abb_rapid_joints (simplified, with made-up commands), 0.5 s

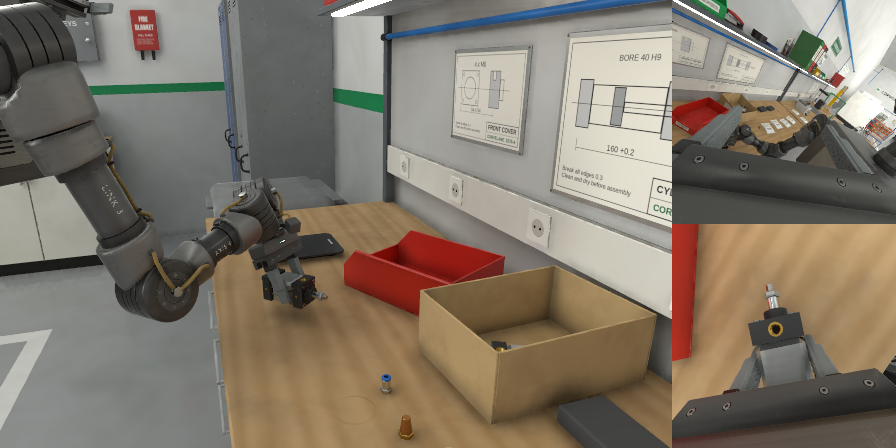R joints 11 9 7 100 -40 -115 -60, 457 -390 57, -1 -40 -92, -100 3 0, 54. L joints 74 36 -25 124 -52 26 -58, 398 59 649, -13 -99 -7, -95 11 30, 110. Torso joints 927. Camera -318 -935 506, 83 47 -31, 49 -87 -2
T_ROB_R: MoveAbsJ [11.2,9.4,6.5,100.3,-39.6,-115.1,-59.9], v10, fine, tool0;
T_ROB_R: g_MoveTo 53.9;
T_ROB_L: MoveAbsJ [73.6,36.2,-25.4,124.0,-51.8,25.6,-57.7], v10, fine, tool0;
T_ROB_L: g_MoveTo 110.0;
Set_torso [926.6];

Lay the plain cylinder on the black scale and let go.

T_ROB_R: MoveAbsJ [12.9,8.0,7.2,102.9,-43.2,-114.3,-70.2], v80, fine, tool0;
T_ROB_R: g_MoveTo 43.7;
T_ROB_L: MoveAbsJ [73.6,36.3,-25.3,124.2,-51.7,25.6,-57.7], v10, fine, tool0;
